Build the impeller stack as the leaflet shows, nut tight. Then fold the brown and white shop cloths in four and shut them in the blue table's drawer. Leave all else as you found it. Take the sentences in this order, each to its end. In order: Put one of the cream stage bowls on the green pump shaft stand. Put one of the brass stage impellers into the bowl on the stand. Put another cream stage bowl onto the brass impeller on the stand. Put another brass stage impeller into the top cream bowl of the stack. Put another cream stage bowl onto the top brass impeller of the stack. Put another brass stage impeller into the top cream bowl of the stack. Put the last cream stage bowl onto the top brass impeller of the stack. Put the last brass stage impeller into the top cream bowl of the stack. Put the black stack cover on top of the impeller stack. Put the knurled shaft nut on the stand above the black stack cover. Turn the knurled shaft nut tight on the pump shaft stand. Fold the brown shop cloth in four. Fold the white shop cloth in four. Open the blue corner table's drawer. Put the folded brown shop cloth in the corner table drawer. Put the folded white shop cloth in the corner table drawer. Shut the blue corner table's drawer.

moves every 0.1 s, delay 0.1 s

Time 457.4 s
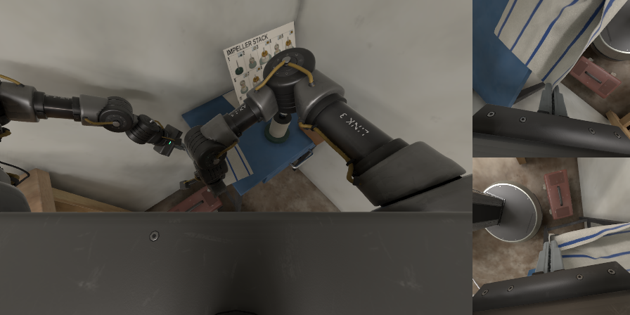C563 R482655296489599504443491582002e534559324 L448654341534591524450539423002e377554308 E500562

R502495502500501499500 L504495503
R503491503 L506491505500501501500
R504488504499502499500 L508487507499501503500
R506484506498503499500 L510483510498501504500
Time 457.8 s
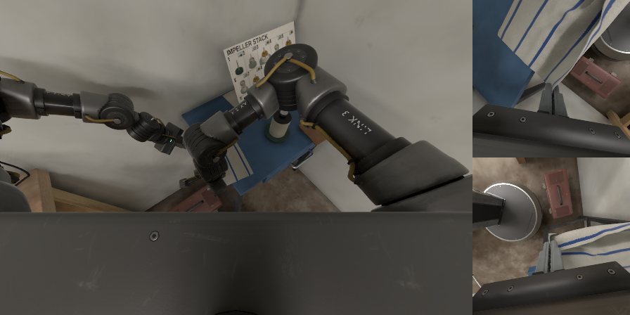C562 R482652296490599504444491582002e534557324 L450652343534591523449538423002e378553309 E500562

R508481507498503498500 L511481511498502504500
R509481507499503498500 L512481512498502504500
R507482507499503498500 L513482512498502504500
R508484508499503499500 L515483512498502504500
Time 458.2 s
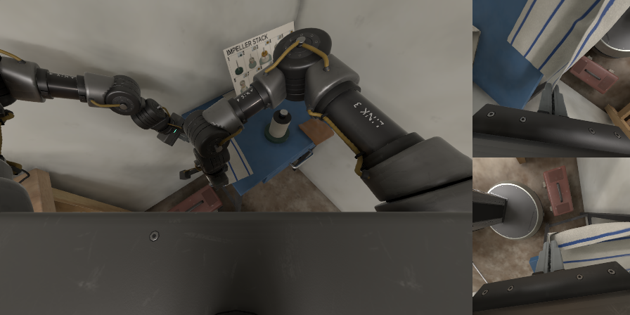C563 R485645299492600502447494585002e537552326 L454645347529594520446533423002e384546314 E500562

R510485509499504499500 L516485512498503505500
R511486509500504500500 L518487512497503506500
R512488509500504500500 L519488513497503506500
R513491509500503500500 L519491512498504506500
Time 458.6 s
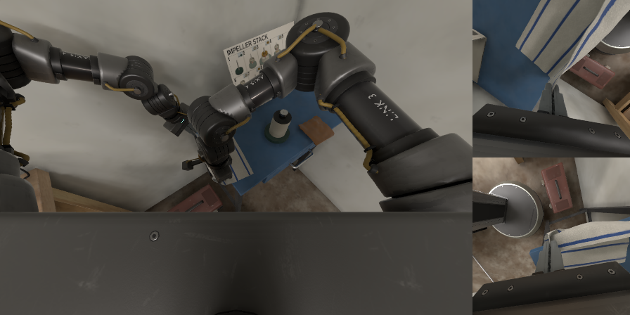C563 R489639303493600502451495587002e542547327 L461639352523596516441527424002e395540320 E500562

R513495509500503500500 L519494512498504507500
R514499509500503499500 L519499511498503508500
R516503510 L520503511498503508500
R518507510500502499500 L520507511499503509500
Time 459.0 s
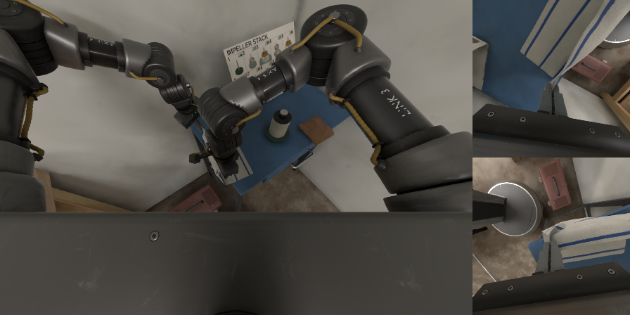C562 R494637306493600502455495589002e548544329 L469637357514598512435519426002e409536326 E500562

R518510510 L520510511499503509500
R518512509501502500500 L520512510499503509500
R518513509501501499500 L519513509499502508500
R517515508501501499500 L517515508499501508500
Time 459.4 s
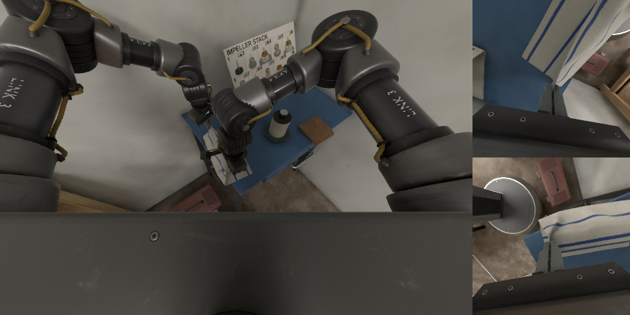C563 R501642310494600503457495590002e555547330 L477641361503599510430509429002e426538330 E500562

R516516508 L516517508499501507500
R515517508501500499500 L516517508499501507500
R515518508501500498500 L516517508499500507500
R514516507 L514516507499500506500
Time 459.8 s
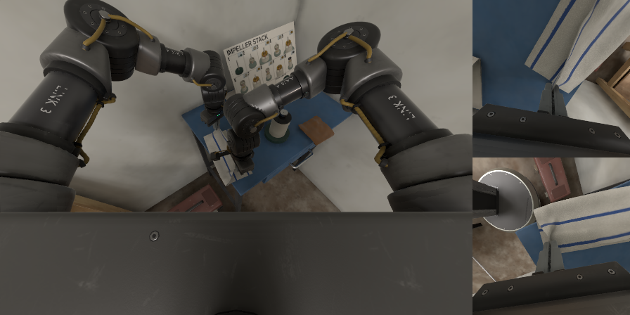C563 R508648313496600504457495590002e560551331 L483648364493599508429501429002e443543332 E500562

R512513506 L512514505500500505500
R509510504 L509510504500500504500
R505507502501500500500 L506506502
R503503501 L502502501500500501500
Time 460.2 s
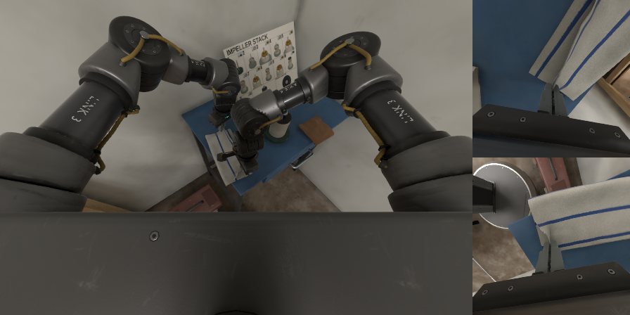C563 R512653315497600504457495590002e564555331 L488653366487599507430495429002e455549330 E500562

hold
hold
L500500500
hold
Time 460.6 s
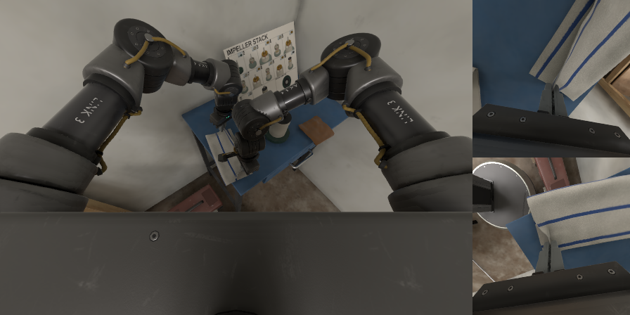C562 R513654316497600505457494590002e565556331 L488653366486599507430495429002e457550330 E500562

R500500500
R500501500 L501501500
R500502500500501500500 L502502501499501501500
R501504500 L504504502
R502506501500502500500 L506506502498502502500
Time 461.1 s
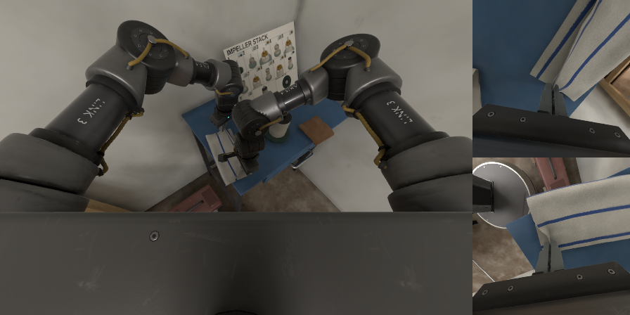C562 R513654316497600505457494590002e565556331 L489654367486599507429494430002e458551330 E500562

R503508501500502500500 L507508503498503503500
R502508501500503500500 L509508504498504503500
R502508501 L509508504498503503500
R502508501500502500500 L508507504498502502500
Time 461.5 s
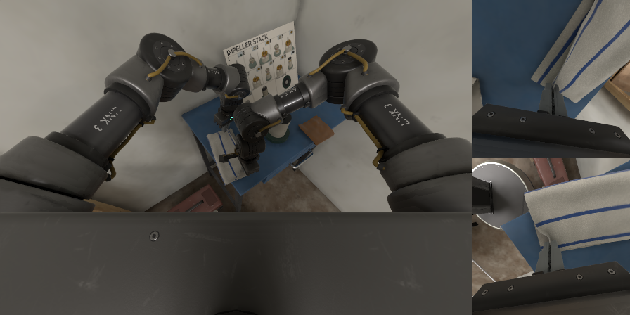C563 R514657316497600505460494592002e565559331 L491657368483598505427490433002e465555328 E500562

R501506501 L505505503499502502500
R501504500500501500500 L503503502
hold
hold
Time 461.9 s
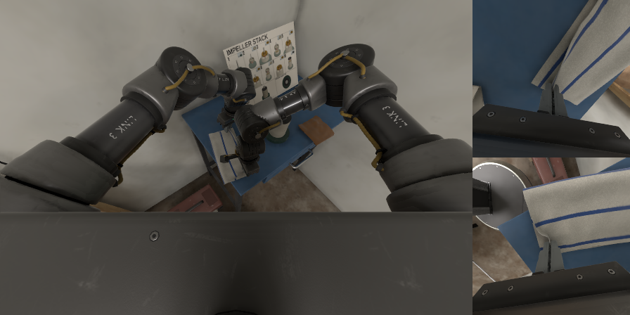C562 R514659316497600505462494592002e566561331 L494659369480598504426487434002e472559325 E500562

hold
R500501500500500500520 L500500500499500500520
hold
hold
hold
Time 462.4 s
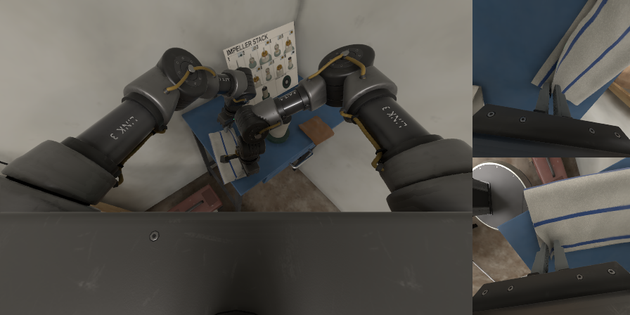C562 R514660316497600505462494592019e566561331 L494659369480598503426487435016e473559325 E500562

hold
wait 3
R501497498 L503498501
R501494497 L505494502
R502489495e498487501 L506487504501500498500
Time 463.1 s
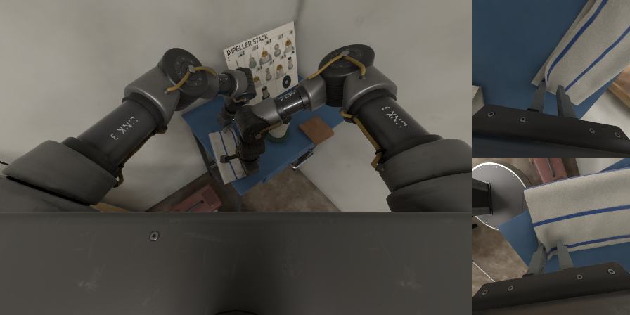C563 R514659316497600505462494592022e566561330 L494659369480598503426487434022e474559325 E500562

R502484495e498484501 L506480506501499497500
R500478496 L503473507501498495500
R498475499 L500469507501497494500
R497474502 L496466508502496492500
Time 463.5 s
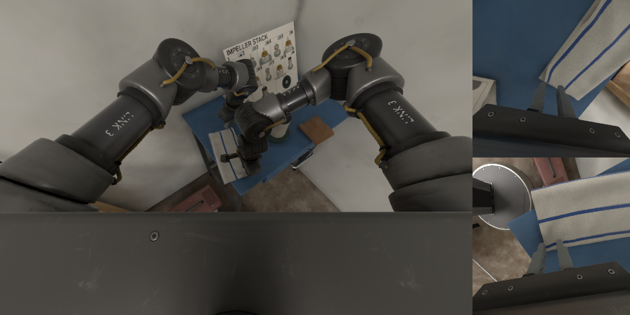C563 R515653314497600505462494592022e566555331 L496652371484599504426490433022e472554326 E500562

R497475503 L493466507502495492500
R495477505 L487468505501494492500
R495480506 L482472503500493493500
R495482508 L477474502500491493500
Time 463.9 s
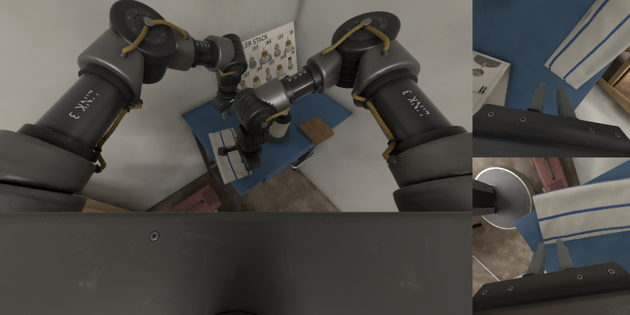C562 R514644316497600505462494592022e566547331 L494639374494600505430500429022e459542330 E500562

R495485508 L474477500500490494500
R495486509 L471478499500489494500
R494487509 L471478498500490495500
R494487510 L471478498500490495500
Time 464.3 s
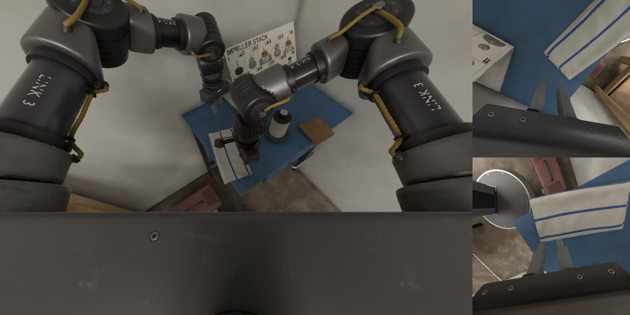C563 R512637319497600505462494592022e566542331 L484629374502600506440506420022e441535331 E500562

R495487509 L471479498500490495500
R495488508 L474481498500490495500
R496489507 L477484499500491496500
R497492505 L484488499500494497500
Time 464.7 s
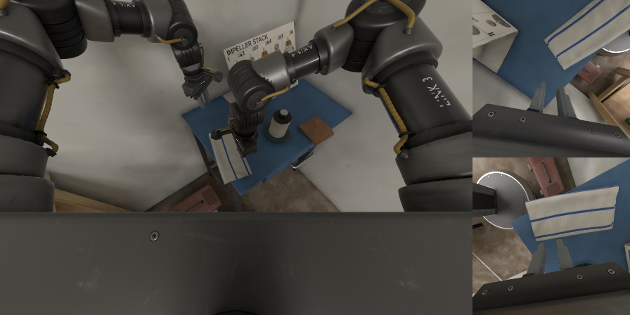C562 R510632323497600505462494592022e565538330 L472620374508599507453510412022e425530329 E500562

R499495503 L490492499500496498500
L496496500
hold
L500500500
